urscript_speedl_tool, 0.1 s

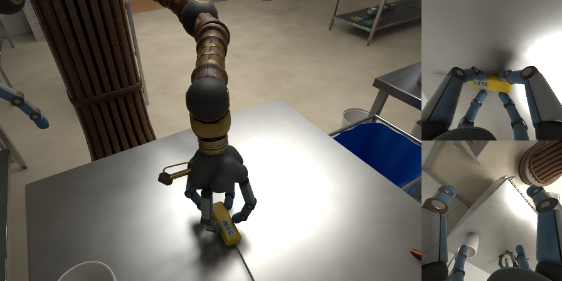R -438 328 383, 0 100 0, 88 0 48, 195, tips 0 -110 179, 109 0 179, 0 109 179, -109 0 179. L 17 553 369, 9 97 -22, -92 17 36, 48, tips 0 35 178, 32 2 178, -3 -33 178, -37 0 177. Camera 1602, -1 66 75, 100 2 0

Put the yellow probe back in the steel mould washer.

speedl(in_tool([0.000, 0.000, 0.000, 0.00, 0.00, 0.00]), a=5) # right
rq_move(0) # right
set_thumb([0.000, 0.000, 0.000]) # right
set_index([0.000, 0.000, 0.000]) # right
set_middle([0.000, 0.000, 0.000]) # right
set_ring([0.000, 0.000, 0.000]) # right
speedl(in_tool([0.000, 0.000, 0.000, 0.00, 0.00, 0.00]), a=5) # left
rq_move(212) # left
set_thumb([0.000, 0.000, 0.000]) # left
set_index([0.000, 0.000, 0.000]) # left
set_middle([0.000, 0.000, 0.000]) # left
set_ring([0.000, 0.000, 0.000]) # left
